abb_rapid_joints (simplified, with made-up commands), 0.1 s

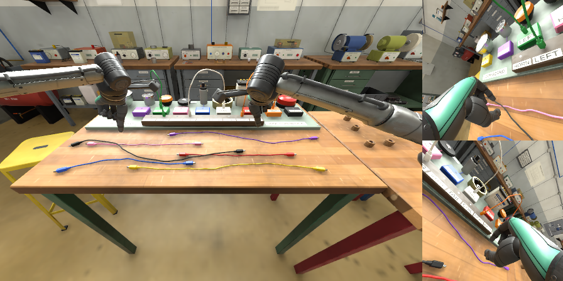R joints 101 40 -79 105 43 -95 58, 608 -159 968, 12 -30 -94, 98 -8 16, 10, tips 15 28 125, 15 65 126, 6 43 74, -10 40 66, -21 39 59. L joints 124 48 -110 92 65 -92 71, 605 324 943, -17 23 -96, -81 -58 0, 10, tips 15 -29 124, 15 -64 126, 7 -43 74, -10 -40 66, -22 -39 60. Torso joints 170. Base. Head 0 27. Camera 189 0 1222, 77 0 -64, 0 -100 0
T_ROB_R: MoveAbsJ [101.3,39.6,-78.6,104.7,42.7,-95.4,58.2], v10, fine, tool0;
T_ROB_R: g_MoveTo 10.4;
T_ROB_R: Set_thumb [15.2,28.5,124.6];
T_ROB_R: Set_index [15.1,64.7,125.8];
T_ROB_R: Set_middle [5.9,43.0,74.4];
T_ROB_R: Set_ring [-9.6,39.7,65.5];
T_ROB_R: Set_little [-21.3,38.9,59.1];
T_ROB_L: MoveAbsJ [124.5,48.1,-110.3,91.6,64.7,-91.6,71.3], v10, fine, tool0;
T_ROB_L: g_MoveTo 10.2;
T_ROB_L: Set_thumb [15.1,-28.6,124.2];
T_ROB_L: Set_index [15.2,-64.3,125.7];
T_ROB_L: Set_middle [6.6,-43.4,73.9];
T_ROB_L: Set_ring [-9.8,-40.1,66.1];
T_ROB_L: Set_little [-21.5,-38.6,59.9];
Set_torso [170.0];
Set_base [0.0,0.0,0.0];
Set_head [0.1,27.0];

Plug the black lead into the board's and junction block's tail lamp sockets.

T_ROB_R: MoveAbsJ [102.2,35.1,-82.2,106.3,40.8,-101.0,57.7], v200, fine, tool0;
T_ROB_R: Set_thumb [15.0,28.3,123.8];
T_ROB_R: Set_index [15.3,64.7,124.9];
T_ROB_R: Set_middle [5.7,43.2,73.8];
T_ROB_R: Set_ring [-9.7,39.8,65.7];
T_ROB_R: Set_little [-21.2,39.4,58.5];
T_ROB_L: MoveAbsJ [124.2,49.4,-114.1,87.9,61.7,-92.1,65.7], v300, fine, tool0;
T_ROB_L: Set_thumb [15.2,-28.5,124.2];
T_ROB_L: Set_middle [6.6,-43.5,73.3];
T_ROB_L: Set_ring [-9.9,-40.1,65.5];
T_ROB_L: Set_little [-21.3,-38.6,59.8];
